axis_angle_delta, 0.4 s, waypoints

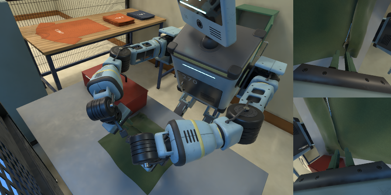R 540 -99 49, -54 4 -84, 84 -4 -54, 17. L 552 98 52, -55 3 -84, -83 5 55, 17. Base. Camera 854 234 610, -60 -46 -66, -66 75 7

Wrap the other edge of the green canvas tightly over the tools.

right position: 10.7 -0.5 2.1; rotation: -0.05 -1.00 0.00 27.7; gripper: 2.4
left position: 10.6 -0.7 2.1; rotation: -0.05 -1.00 0.02 27.8; gripper: 2.4
base: 0.0 0.0 0.0
